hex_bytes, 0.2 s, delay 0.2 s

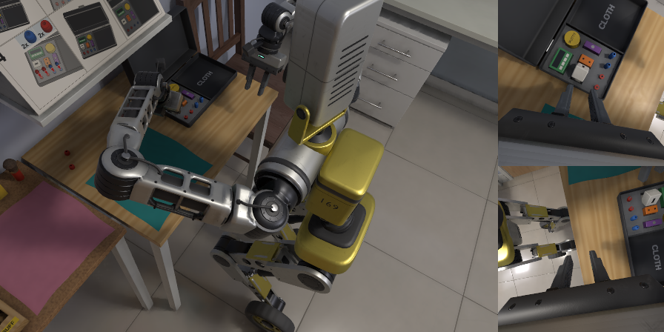R 93 807 808, -17 94 -30, -87 0 50, 32. L -151 874 769, 12 89 44, 96 0 -27, 30. Base. Camera 939, 8 83 55, 100 -9 0

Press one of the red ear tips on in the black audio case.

800800800800800800B5B6A96137628F682C631BAD800800800
